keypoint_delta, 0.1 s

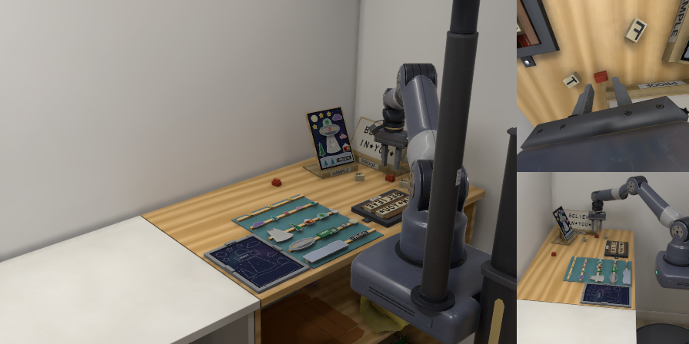R 428 786 1896, -1 100 -1, -73 0 69, 37. Base. Camera 844, -1 39 92, 100 1 0

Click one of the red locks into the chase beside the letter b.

R500500499501500502501499502 B500500500
